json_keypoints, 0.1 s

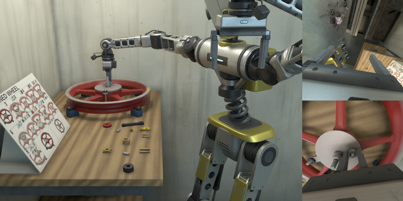R 270 -718 127, 0 0 -100, -50 -87 0, 27. L 340 350 433, 0 0 -100, 89 -46 0, 110. Base. Camera 930 961 616, -46 -83 -32, -87 49 -1
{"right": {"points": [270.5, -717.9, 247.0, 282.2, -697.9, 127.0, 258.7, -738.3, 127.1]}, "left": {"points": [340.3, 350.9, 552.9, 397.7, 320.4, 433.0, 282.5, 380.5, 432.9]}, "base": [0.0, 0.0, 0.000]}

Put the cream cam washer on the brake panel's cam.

{"right": {"points": [270.5, -717.9, 243.0, 279.7, -702.2, 123.0, 261.3, -734.0, 123.1]}, "base": [0.1, 0.0, 0.000]}
